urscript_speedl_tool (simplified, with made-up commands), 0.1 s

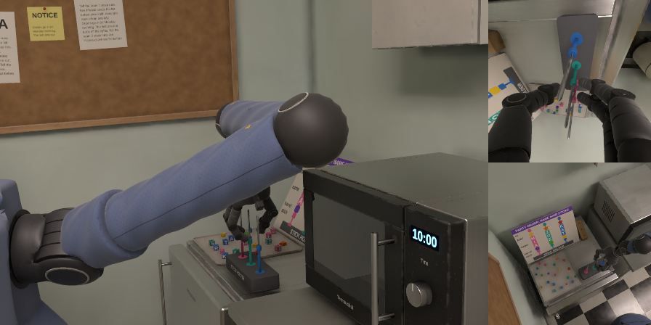R -2 456 1483, 1 90 43, -96 13 -24, 28, tips 0 -26 177, 15 24 178, -15 25 178. Base. Camera 597, -1 18 98, 100 5 0

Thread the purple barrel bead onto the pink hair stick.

speedl(in_tool([-0.092, -0.029, -0.198, 0.00, 0.00, 0.00]), a=5)
rq_move(208)
set_thumb([0.000, 0.000, 0.000])
set_index([0.000, 0.000, 0.000])
set_middle([0.000, 0.000, 0.000])
set_base([0.000, 0.000, 0.00])
